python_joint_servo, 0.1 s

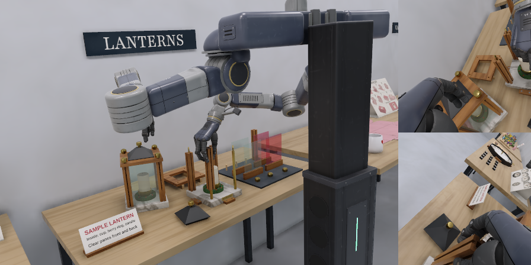R joints 9 56 -77 83 77 -68 -37, 376 116 201, -4 -2 -100, -21 98 -1, 19, tips 15 33 125, 23 68 126, 3 67 124, -10 40 66, -21 39 59. L joints 94 81 -84 109 96 -63 -19, 411 341 325, 0 -1 -100, -85 52 0, 62, tips 15 -8 125, 24 -85 125, 6 -85 126, -10 -40 66, -21 -39 60. Torso joints 693. Base. Camera -669 716 591, 86 -46 -23, -49 -87 -8
right.servo_j([0.163, 0.974, -1.337, 1.446, 1.350, -1.193, -0.652])
right.gripper.move(0.019)
right.move_thumb(0.015, 0.033, 0.125)
right.move_index(0.023, 0.068, 0.126)
right.move_middle(0.003, 0.067, 0.124)
right.move_ring(-0.010, 0.040, 0.066)
right.move_little(-0.021, 0.039, 0.059)
left.servo_j([1.648, 1.420, -1.464, 1.909, 1.672, -1.104, -0.336])
left.gripper.move(0.062)
left.move_thumb(0.015, -0.008, 0.125)
left.move_index(0.024, -0.085, 0.125)
left.move_middle(0.006, -0.085, 0.126)
left.move_ring(-0.010, -0.040, 0.066)
left.move_little(-0.021, -0.039, 0.060)
torso.move(0.693)
base.move(0.000, 0.000, 0.000)

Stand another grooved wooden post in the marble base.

right.servo_j([0.168, 0.930, -1.357, 1.417, 1.325, -1.160, -0.693])
right.gripper.move(0.004)
right.move_thumb(0.014, 0.046, 0.121)
right.move_index(0.022, 0.062, 0.125)
right.move_middle(0.004, 0.060, 0.122)
right.move_ring(-0.010, 0.041, 0.066)
left.move_thumb(0.015, -0.007, 0.125)
left.move_little(-0.021, -0.039, 0.059)
